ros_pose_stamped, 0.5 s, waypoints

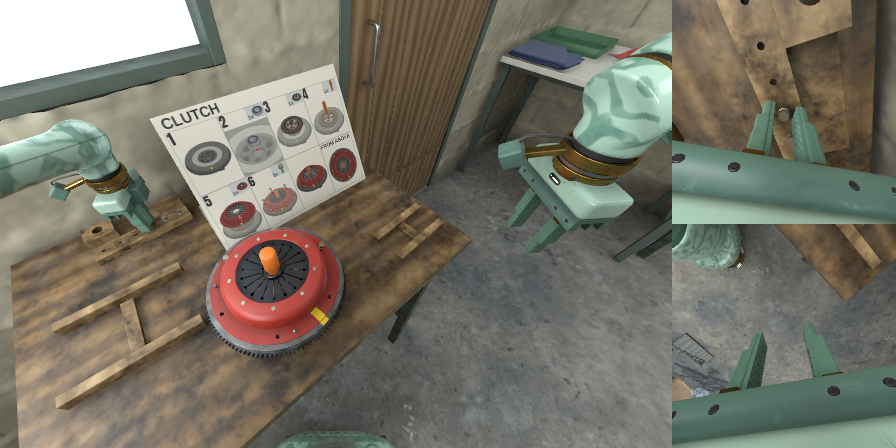R 407 -289 195, 0 -1 -100, 100 8 0, 40. L 563 444 35, 0 0 -100, 98 20 0, 20. Base. Head 0 50. Camera 157 0 514, 64 0 -77, 0 -100 0
right_pose: {position: {x: 0.4074, y: -0.2885, z: 0.1951}, orientation: {x: 0.679, y: 0.734, z: -0.002, w: 0.003}}
right_gripper: {position: 0.0397}
left_pose: {position: {x: 0.5626, y: 0.4437, z: 0.0350}, orientation: {x: 0.633, y: 0.774, z: 0.001, w: 0.001}}
left_gripper: {position: 0.0198}
base: {forward: 0.0000, left: 0.0000, turn_left: 0.000}
head: {pan: -0.001, tilt: 0.873}

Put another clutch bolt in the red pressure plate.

right_pose: {position: {x: 0.4067, y: -0.2876, z: 0.1951}, orientation: {x: 0.679, y: 0.734, z: -0.002, w: 0.002}}
left_pose: {position: {x: 0.5626, y: 0.4437, z: 0.0530}, orientation: {x: 0.637, y: 0.771, z: 0.000, w: 0.001}}
left_gripper: {position: 0.0000}
base: {forward: -0.0001, left: 0.0001, turn_left: -0.001}
